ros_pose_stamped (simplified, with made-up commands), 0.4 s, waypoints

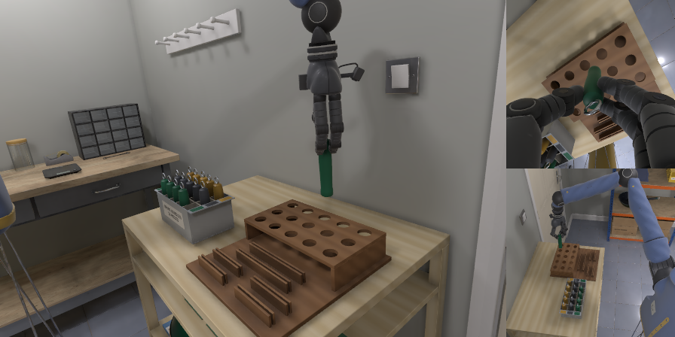R 674 -719 272, 7 5 -100, -74 -67 -8, 14, tips 0 -18 176, 15 18 178, -15 19 178. Base. Camera 67 -1084 432, 68 67 -28, 68 -73 -10
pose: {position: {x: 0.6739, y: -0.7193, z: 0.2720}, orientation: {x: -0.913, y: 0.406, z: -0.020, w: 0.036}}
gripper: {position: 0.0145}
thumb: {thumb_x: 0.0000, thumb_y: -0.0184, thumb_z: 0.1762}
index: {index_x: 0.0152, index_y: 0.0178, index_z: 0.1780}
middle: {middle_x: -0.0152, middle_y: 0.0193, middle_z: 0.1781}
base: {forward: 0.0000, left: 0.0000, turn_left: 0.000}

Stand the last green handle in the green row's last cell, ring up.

pose: {position: {x: 0.6023, y: -0.5712, z: 0.2674}, orientation: {x: -0.916, y: 0.399, z: -0.015, w: 0.034}}
gripper: {position: 0.0004}
thumb: {thumb_x: 0.0000, thumb_y: -0.0030, thumb_z: 0.1698}
index: {index_x: 0.0152, index_y: 0.0067, index_z: 0.1742}
middle: {middle_x: -0.0152, middle_y: 0.0063, middle_z: 0.1737}
